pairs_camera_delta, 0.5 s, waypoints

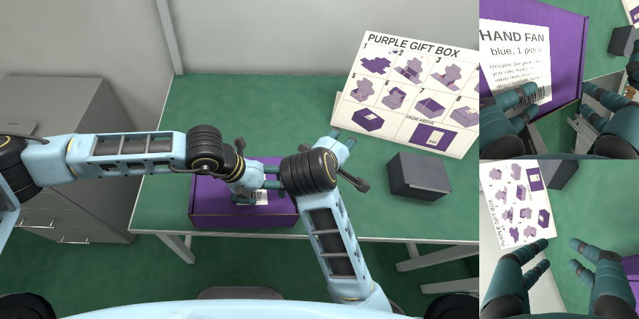R 219 -16 543, 52 -16 84, -40 82 41, 30, tips 19 -23 131, 19 23 131, -19 23 131, -19 -23 131. L 66 77 560, 58 42 70, 82 -30 -49, 59, tips 19 38 120, 19 -37 120, -19 -37 120, -19 38 120. Base. Head 0 57. Camera 641, 0 -54 -84

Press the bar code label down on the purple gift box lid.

R: position x=+0 y=+0 z=+0 grip=+1 thumb thumb_x=+0 thumb_y=+0 thumb_z=+0 index index_x=+0 index_y=+0 index_z=+0 middle middle_x=+0 middle_y=+0 middle_z=+0 ring ring_x=+0 ring_y=+0 ring_z=+0 | L: position x=+1 y=-13 z=+1 rotation rx=-0.1 ry=+0.1 rz=-0.1 grip=+1 thumb thumb_x=+0 thumb_y=+0 thumb_z=+0 index index_x=+0 index_y=-2 index_z=+0 middle middle_x=+0 middle_y=-1 middle_z=+0 ring ring_x=+0 ring_y=+0 ring_z=+0 | base forward=+0 left=+0 turn_left=+0.0
